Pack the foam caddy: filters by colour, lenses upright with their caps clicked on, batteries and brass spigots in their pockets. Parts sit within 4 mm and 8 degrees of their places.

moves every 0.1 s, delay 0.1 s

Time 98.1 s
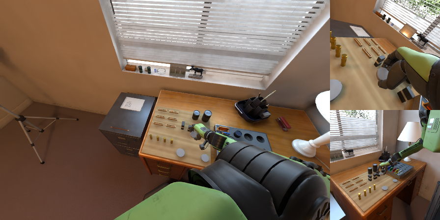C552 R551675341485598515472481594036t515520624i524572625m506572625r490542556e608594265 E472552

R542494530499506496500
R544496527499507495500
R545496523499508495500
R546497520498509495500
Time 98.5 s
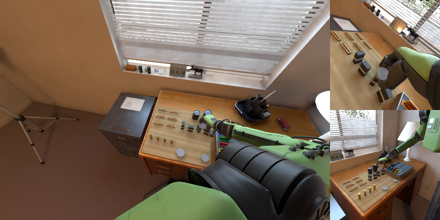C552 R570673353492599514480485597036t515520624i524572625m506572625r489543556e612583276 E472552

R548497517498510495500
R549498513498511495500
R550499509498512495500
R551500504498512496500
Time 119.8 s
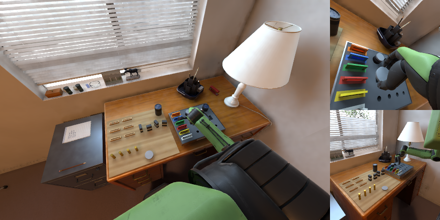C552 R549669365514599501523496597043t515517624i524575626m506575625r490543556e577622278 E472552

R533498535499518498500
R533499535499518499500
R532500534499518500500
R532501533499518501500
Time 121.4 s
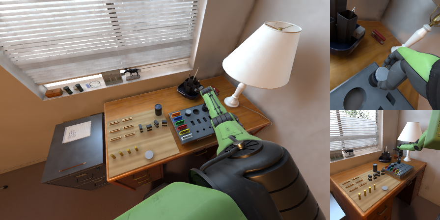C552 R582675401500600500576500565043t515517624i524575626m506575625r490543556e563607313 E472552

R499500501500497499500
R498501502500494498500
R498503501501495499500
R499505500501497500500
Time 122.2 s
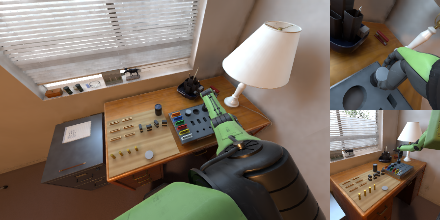C552 R582678402501600501570499571043t515517624i524575626m506575625r490543556e562608312 E472552

R500507499500499500500
R500508499500498500500
R500508499t503519496r500501500
hold
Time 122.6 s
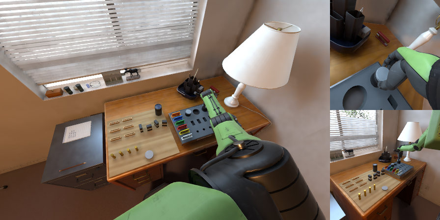C552 R582679403501600502569498573043t515517624i524574626m506575625r490543556e562607314 E472552

hold
Rt502514498i500493499m500493498
Rt501505500i500498500m500497500
R500505498t500499500i500501500m500501500
R500503498t500498500i500502500m500502500
R500495499499501499500t500497500i500503500m500503500
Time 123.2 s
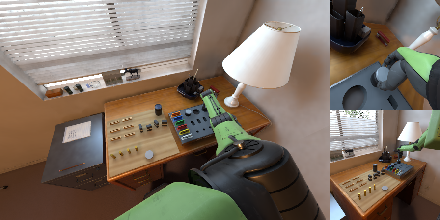C552 R582679402501600501568498573046t515515624i524576626m506577625r490544556e562608312 E472552

R497485499499501498500t500496500i500504500m500504500
R486476500497497497500t500496500i500506500m500505500r500498504
R473474500495492496500t500498500r500499505
R460479500495487497500t500494500i500508500m500508500r500499505
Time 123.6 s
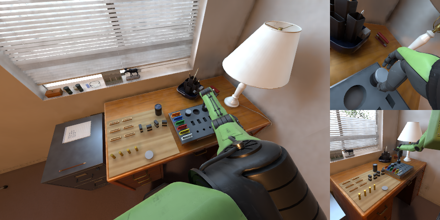C552 R578672402505600498566498575055t515511624i524581626m506581625r490542558e563609311 E472552

R453487499495485498500t500494500r500499505
R451491499496483499500r500499504
R451493499497483500500r500499504
R450496498498483500500
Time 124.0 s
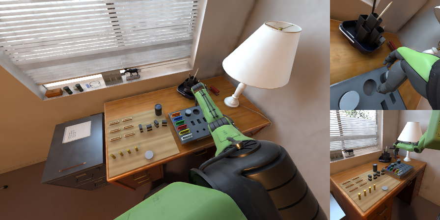C552 R561666401509599494550501587067t515506624i524588626m506588625r490541564e560612309 E472552

R450497498499482500500
R451498498499482500500
R451499498499483500500
R450499497499483501500
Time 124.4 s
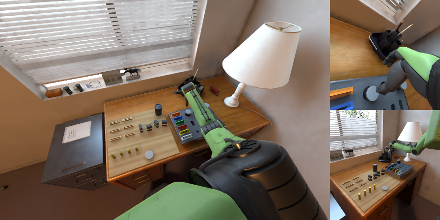C552 R538665399511599494522503597068t515505624i524588626m506588625r490541566e549616307 E472552

R449500497500483501500
R449500497501482501500
R449502497501482500500
R449503496501482500500
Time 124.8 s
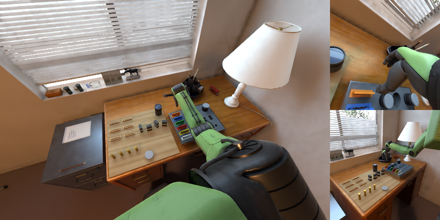C552 R519664398511599497500503600068t515505624i524588626m506588625r490541566e541618307 E472552

R449504496501483500500
R449505496501483500500
R451507496502484500500
R462510497502488500500
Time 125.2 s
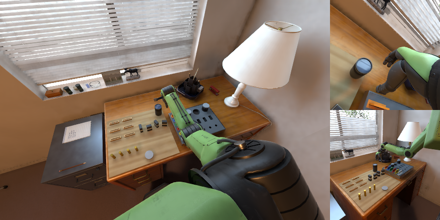C552 R495666397512599502470502595068t515505624i524588626m506588625r490541566e526618306 E472552

R475511497501492500500
R487507499501496500500
hold
hold
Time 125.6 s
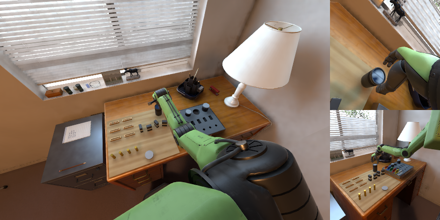C552 R486670396512599505460500592068t515505624i524588626m506589625r490541566e522618306 E472552

R500500499
R500502499
R500512500500500500500
R500523500t500506500i500497500m500496500
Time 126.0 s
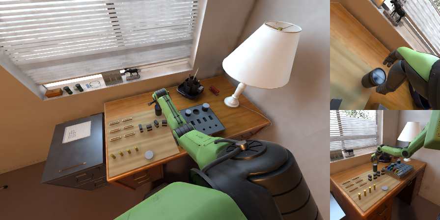C552 R486672396511599505460500592068t515505624i524588626m506589625r490541566e522618306 E472552

R500523500500499500500i500496500m500495500
R500517500t500506500m500495500
R499509501t500505500i500496500m500495500
Rt500504500i500496500m500495500
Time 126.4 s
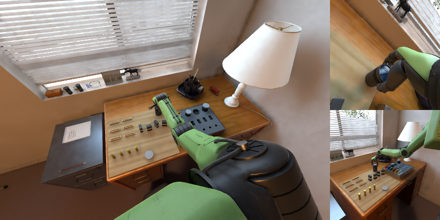C552 R486680396511599505459500591056t515512624i524584626m506583625r490541566e521617307 E472552

Rt500504500i500495500m500495500
Rt500499500i500495500m500495500
Ri500495500m500500499
Rt500505500i500498500m500498500
R501500499t501514499i499497499m500496499r500500498
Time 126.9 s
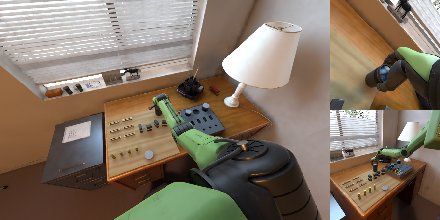C552 R486680396511599505459500591052t515511624i524578626m506579625r490541566e521617307 E472552

Rt501520498i499493499m500492499r500500497
R501499500t502519497i499491499m500491498r500500497
R502492500500501500500t502519497i499489499m500489498r500500497
R506483501500502500500t501519497r500500497
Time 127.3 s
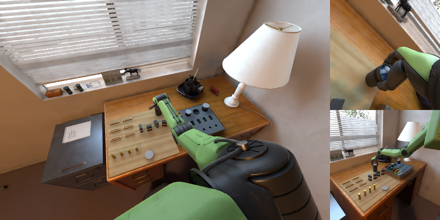C552 R486680396511599505459500591049t515515624i524579626m507579625r490541563e522617306 E472552

R518472502499506500500r500500497
R532467500498511499500r500500497
R542468500498515500500
R547473500499517500500r500501497
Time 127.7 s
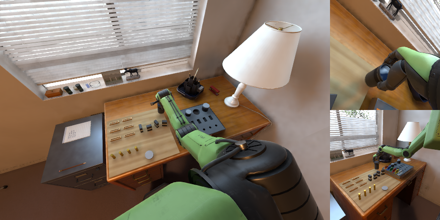C552 R496668396512599501471502596049t515515625i524579626m507579626r490541559e530619305 E472552

R551477500499517499500
R552480499500518499500
R552483499500518499500r500501499
R552486499500518498500
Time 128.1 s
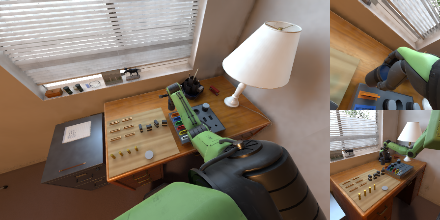C552 R518660396512599498497503600049t515515625i524579626m507579626r490542556e544619305 E472552

R552488499500518498500
R552492498501519498500
R551496498501519499500
R551501498502518499500
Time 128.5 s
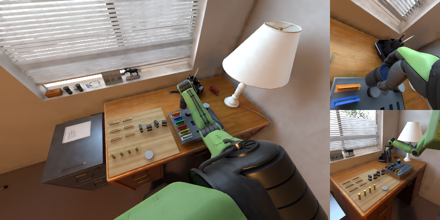C552 R540656395513599495525502597049t515515625i524579626m507579626r490543556e556616305 E472552

R550509498502517499500
R547518498501516500500
R535525498501512501500
R520526498501506502500
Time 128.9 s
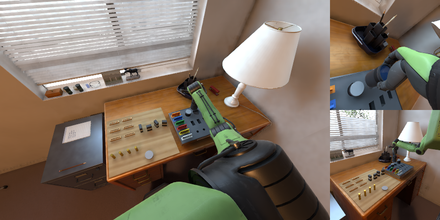C552 R560662395512599493548500588049t515515625i524579626m507579626r490543556e563614305 E472552

R509518498
R502509498
R500502499500500500500
hold
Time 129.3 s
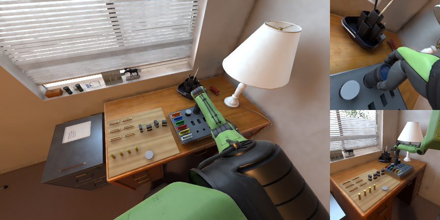C552 R564669395511599494551500586049t515515625i524579626m507579626r490543556e564614304 E472552

hold
hold
R499499499500499500500
R499499500500497499500
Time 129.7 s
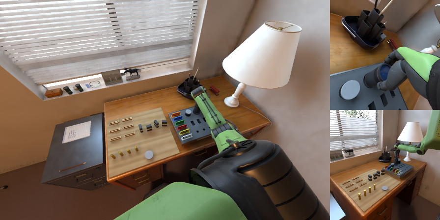C552 R564670395511599494551500586049t515515625i524579626m507579626r490543556e564615304 E472552

R499501500500497499500
R499503500500498500500
R499504500
R499504500500499500500
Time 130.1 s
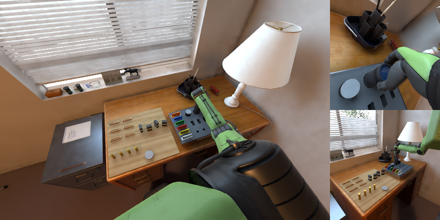C552 R564671395512599494548500588049t515515625i524579626m507579626r490543556e563615304 E472552

R499504500500499500500
R499504500500499500500
R499503500500499500500
R500504499500499500500
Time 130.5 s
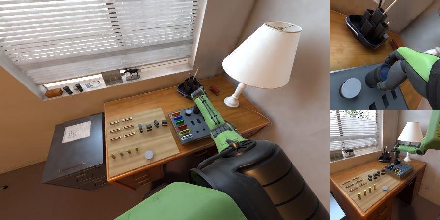C552 R564673395511599494547500588049t515515625i524579626m507579626r490543556e563615304 E472552

R500504499
R500504499500499500500
R499503500
R499504500500499500500
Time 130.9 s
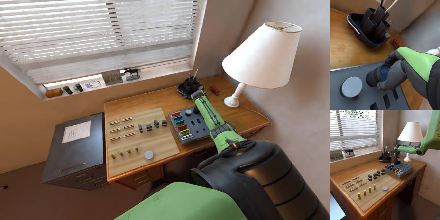C552 R564676395511599494545500589049t515515625i524579626m507579626r490543556e562615303 E472552

R499504500
R500504500500499500500
R500503500500499500500
R499503500t499519496r500501500
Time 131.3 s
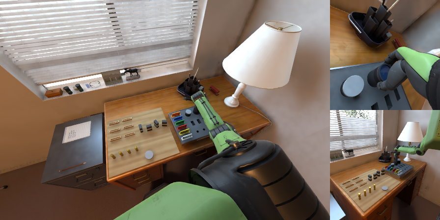C552 R564678395511599494544501590049t515515625i524579626m507579626r490543556e561616304 E472552

R499502500500499500500
R499501499
hold
Rt502520497
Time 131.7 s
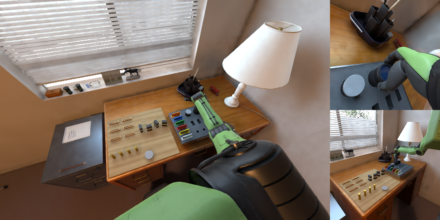C552 R564679395511599494543501590049t514514624i524578626m507579626r490543556e561616304 E472552

hold
hold
Rt501515498i499493499m500492498
Rt500505500i500498500m500497500
R500498500t500499500i500501500m500501500
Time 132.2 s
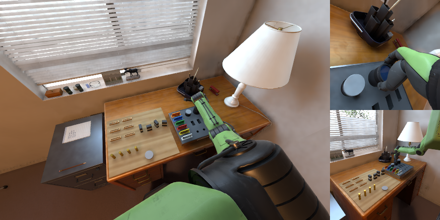C552 R564679395511599494543501590049t514514624i524578626m507579626r490543556e561616304 E472552

R500497500t500498500i500502500m500502500
R499490500501500499500t500498500i500503500m500503500
R499483498t500497500i500504500m500505500
R496477491500499497500t500495500i500506500m500506500r500498504
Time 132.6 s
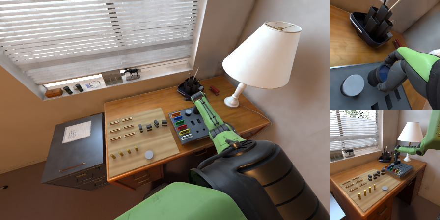C552 R564676395512599495543500590055t514511624i524581626m507581626r490543556e563616303 E472552

R492476481500496495500t501497500i500504500m500504500r500497506
R488484467501491495500t501497500i500504500m500504500r500497507
R484493456502488496500r500499505
R482500450502486497500r500500504
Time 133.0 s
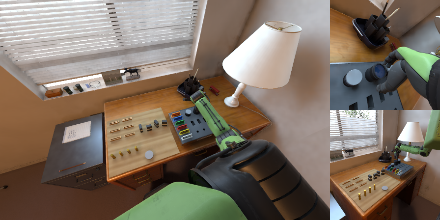C552 R561668384519598498535495594065t515507624i524587626m507587626r490540563e573619291 E472552

R482504449502484499500
R482507449501484500500
R481508450500484502500
R481510449499484503500
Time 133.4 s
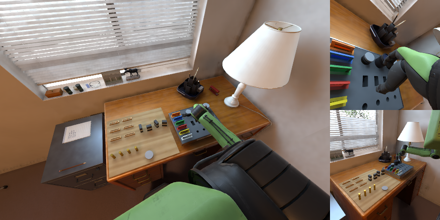C552 R554669363520598505512492599067t515506624i524588626m507588626r490540566e585618273 E472552

R482511449499485504500
R482512449498485505500
R483512450497486505500
R483513450497487505500
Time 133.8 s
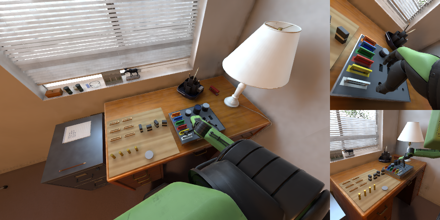C552 R546672342513599507490494599067t515506624i524588626m507588626r490540566e593614258 E472552

R483514449497487506500
R484516449497488506500
R485517452497490505500
R488518461497494505500
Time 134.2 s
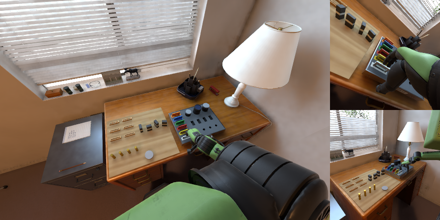C552 R539679321504600504472497596067t515506624i524588626m507588626r490540566e594612242 E472552

R492517472498497504500
R497511484
hold
R500500498
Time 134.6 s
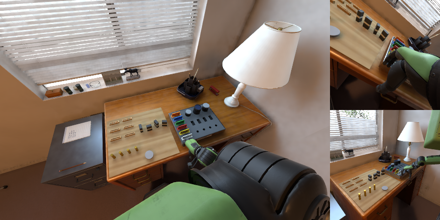C552 R536684312500600502468498595067t515506624i524588626m507588626r490540566e592612235 E472552

hold
hold
B500500506
B500500518
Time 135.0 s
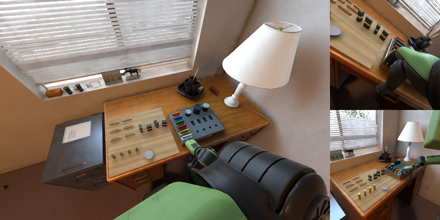C552 R536684311500600502468498595067t515506624i524588626m507588626r490540566e592612235 E472552

B500500532
B500500544
B500500555
R499500500 B500500563
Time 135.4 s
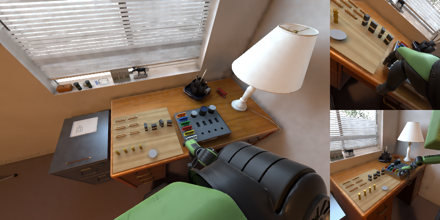C552 R536684311499600502468498595067t515506624i524588626m507588626r490540566e591612237 E472552

B500500569
R499500500 B500500574
B500500577
B500500576
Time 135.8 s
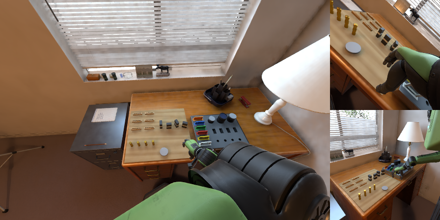C552 R536684311500600502468498595067t515506624i524588626m507588626r490540566e591613237 E472552

B500500573
B500500569
B500500562
B500500553
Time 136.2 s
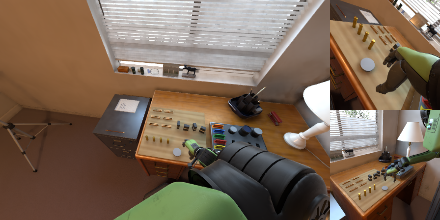C552 R536684311500600502468498595067t515506624i524588626m507588626r490540566e591613237 E472552

B500500542
B500500530
R501500500 B500500517
hold
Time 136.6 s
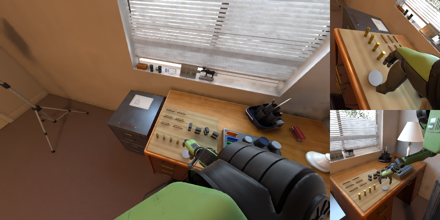C552 R536684311500600502468498595067t515506624i524588626m507588626r490540566e591613235 E472552

R501500499
hold
hold
hold
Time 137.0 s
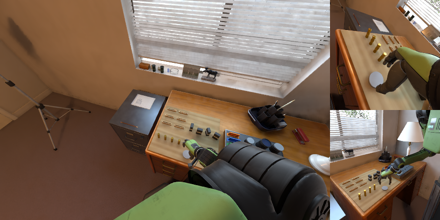C552 R536684311500600502468498595067t515506624i524588626m507588626r490540566e592612235 E472552

R500509500499501500500
R500519499
R500523499499502500500
R500522499499502500500t500504500i499497500m500496500
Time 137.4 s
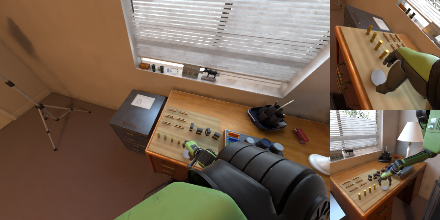C552 R536691311500600501470499595067t515506624i524588626m507588626r490540566e588616234 E472552

R500518500t500505500m500495500
R500512500t500505500i500497500m500495500
R500506500t500504500i500497500m500495500
R500502500t500504500i500497500m500494500
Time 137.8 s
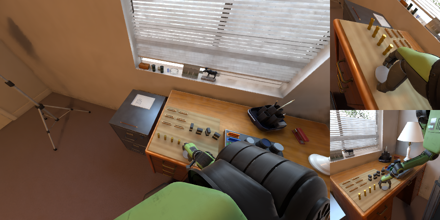C552 R536696310500600500470500595056t515512624i524584626m507582626r490540566e584618233 E472552

Rt500504500i500496500m500494500
Rt500499500i500496500m500499500
Ri500495500m500500499
Ri500495500
Ri500499500m500499500
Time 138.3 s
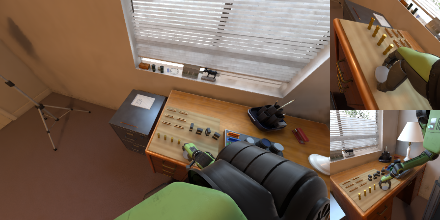C552 R536696311500600500470500595053t515511624i524578626m507579625r490540566e584618233 E472552

Rt501509499i500498499m500496499
Rt501517499i499495499m499493499r500500497
Rt501520498i499491499m499491498
Rr500500497
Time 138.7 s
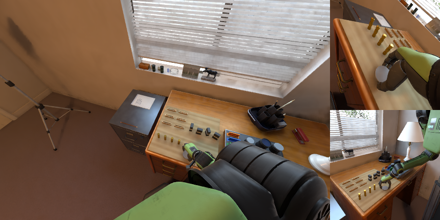C552 R536696311500600500470500595049t515514625i524579625m506578625r490540563e584618233 E472552

Rt501519497i499488499m500489498r500500497
hold
Ri499489498r500500497
hold
R500498500r500501497
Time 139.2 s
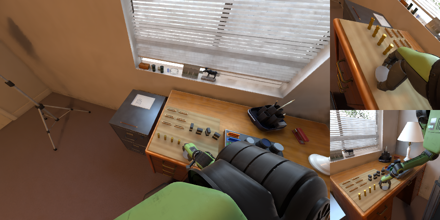C552 R536696311500600500470500595048t515514625i524578626m506577625r490540560e584618233 E472552

R500491500
R500483500501499500500
R499476499502497500500t500520497r500501499
R499474499502497500500
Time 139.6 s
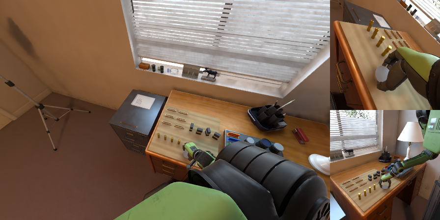C552 R536691311500600501469499595048t515514625i524577625m506577625r490541557e588615234 E472552

R500483499
R500494500r500501499
hold
R499500500
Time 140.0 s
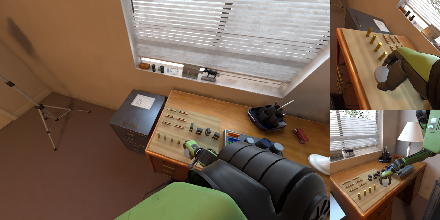C552 R536685310500600502467498594048t514514625i524577625m506577625r490543556e591613234 E472552

hold
B500500494
B500500482
B500500467
R501500499 B500500454
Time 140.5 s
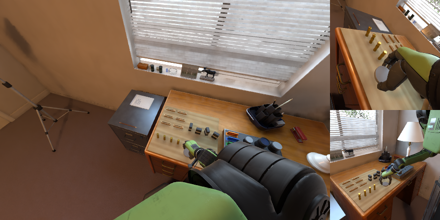C552 R536685310500600502467498594048t514514625i524577625m506577625r490543556e591613233 E472552

B500500444
R501500500 B500500436
B500500430
B500500426
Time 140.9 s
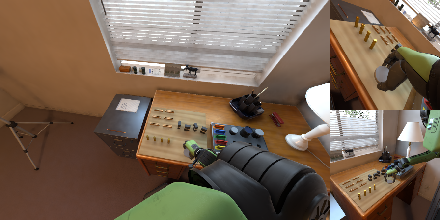C552 R537686310499600502467498594048t514514625i524577625m506577625r490543556e592613232 E472552

B500500424
B500500425
B500500429
Rt502520497 B500500436
